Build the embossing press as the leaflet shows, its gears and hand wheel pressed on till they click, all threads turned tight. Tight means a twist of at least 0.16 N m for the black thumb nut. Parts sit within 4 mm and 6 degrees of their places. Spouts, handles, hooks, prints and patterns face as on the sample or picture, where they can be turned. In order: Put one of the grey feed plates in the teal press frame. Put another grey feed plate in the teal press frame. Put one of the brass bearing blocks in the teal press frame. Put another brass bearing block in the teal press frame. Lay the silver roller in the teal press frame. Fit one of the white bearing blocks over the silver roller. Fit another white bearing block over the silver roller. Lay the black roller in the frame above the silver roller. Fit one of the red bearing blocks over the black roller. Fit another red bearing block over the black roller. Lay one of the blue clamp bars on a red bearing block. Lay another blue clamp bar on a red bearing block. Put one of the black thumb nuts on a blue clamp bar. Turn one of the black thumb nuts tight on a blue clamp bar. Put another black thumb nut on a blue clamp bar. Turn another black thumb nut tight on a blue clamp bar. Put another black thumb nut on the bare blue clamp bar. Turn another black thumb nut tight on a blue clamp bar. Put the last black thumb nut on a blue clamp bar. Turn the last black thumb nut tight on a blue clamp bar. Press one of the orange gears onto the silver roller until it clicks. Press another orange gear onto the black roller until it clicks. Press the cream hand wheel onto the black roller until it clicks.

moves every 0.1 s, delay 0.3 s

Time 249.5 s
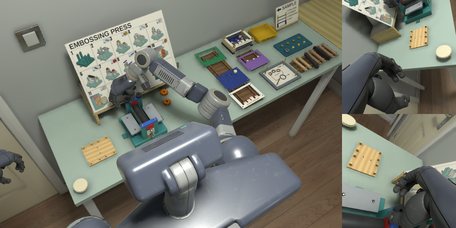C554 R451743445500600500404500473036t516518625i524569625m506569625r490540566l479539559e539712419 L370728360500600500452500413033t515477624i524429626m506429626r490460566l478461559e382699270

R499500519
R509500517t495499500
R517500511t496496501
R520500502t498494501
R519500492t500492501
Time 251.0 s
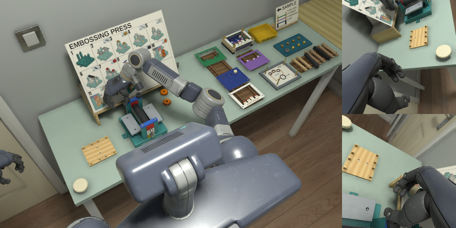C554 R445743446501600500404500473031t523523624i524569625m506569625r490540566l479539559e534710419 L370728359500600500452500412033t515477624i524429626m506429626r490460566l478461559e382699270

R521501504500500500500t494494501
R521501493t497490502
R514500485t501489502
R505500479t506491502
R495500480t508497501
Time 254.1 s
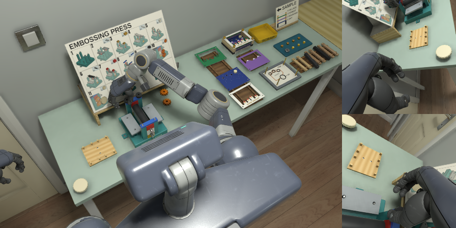C554 R450743444500600500404500473033t516521625i524569625m506569625r490540566l479539559e538713418 L370728359500600500452500413033t515477624i524429626m506429626r490460566l478461559e382699270

R511499519t499499500
R519499511t499498501
R522499501t500497501
R520500491
R516499488t503497501
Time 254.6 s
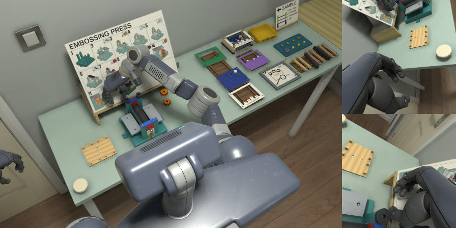C554 R445743452500600500404500473027t515527623i524569625m506569625r490540566l479539559e530708419 L369728360500600500452500413033t515477624i524429626m506429626r490460566l478461559e382699270

R510499492
R504499498t503500500
Rt500501500
hold
hold
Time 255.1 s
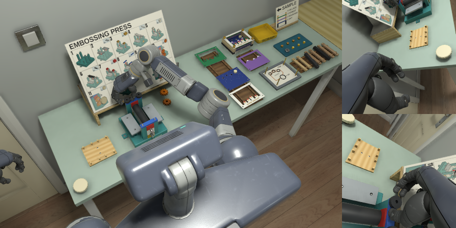C554 R454743450500600500404500473031t515523625i524569625m506569625r490540566l479539559e539712419 L370728359500600500452500413033t515477624i524429626m506429626r490460566l478461559e382699270

R502499499
R502499499500492500500
R502500500500478500500
R500499499500477501500
R500499498500488501500
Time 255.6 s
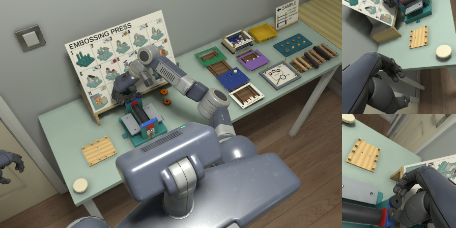C554 R454743450500600500404500473030t515524625i524569625m506569625r490540566l479539559e539712419 L370728359500600500452500413033t515477624i524429626m506429626r490460566l478461559e382699270

hold
hold
hold
hold
R501501500
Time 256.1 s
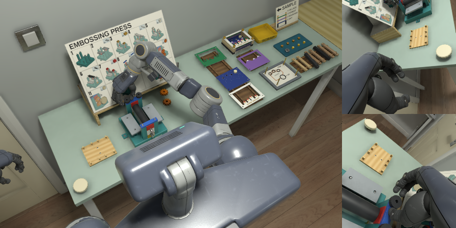C554 R454743450500600500414500449030t515524625i524569625m506569625r490540566l479539559e532708419 L370728359500600500452500413033t515477624i524429626m506429626r490460566l478461559e382699270

R502501501
hold
hold
hold
Rt500506499i500496500m500496500
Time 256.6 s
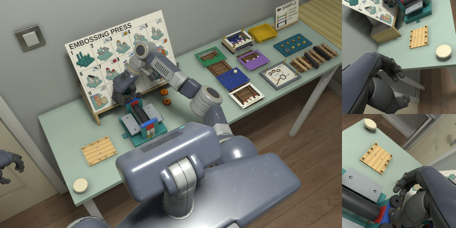C554 R454743450500600500414500449029t515525625i524569625m506569625r490540566l479539559e532708419 L370728359500600500452500413033t515477624i524429626m506429626r490460566l478461559e382699270

Rt500506500
Ri500496500m500496500
R501500499500502500500t500499500i500496500m500496500
R501500499500509500500i500496500m500496500e509502501
R501500499500517500500i500501500m500495500
R502500499500529500500t500502500i500499500m501500500
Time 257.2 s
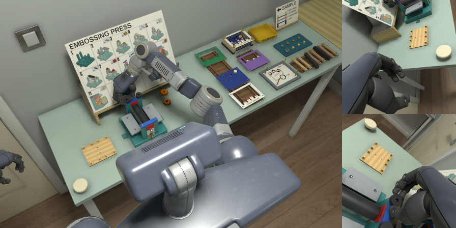C554 R454743450500600500414500449021t515528625i524565625m506565625r490540566l479539559e532708419 L370728359500600500452500413033t515477624i524429626m506429626r490460566l478461559e382699270

R502500500500540500500t502516496i499493498m500495497r500500499l500500499
R502500499500545500500t504529490i498486496m499488494r500500497l500500497e529510497
R501499499500545500500t506536484i497482493m499483491
R500499499500545501500t506527490i497486495m499487494r500500497l501500497
R500499499500546501500t506523492i497488496m500488495r500500497
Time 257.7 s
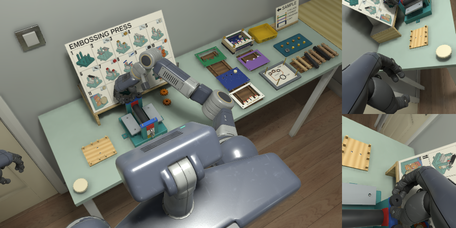C554 R454743450501600500400501498018t513530624i524562625m506562625r490540565l479539559e543713418 L370728359500600500452500413033t515477624i524429626m506429626r490460566l478461559e382699270

R500499500500546500500t507525491l501501498e491493503
R500499500500545500500t509529488i497486495m499485493r500500497l500500498
R500499501500539501500t511532486i497485494m499483492l500500498
R500499501500530500500t512534485i497485494m499482491r500501497l500500498
R501499501500518500500t515534485l500501498
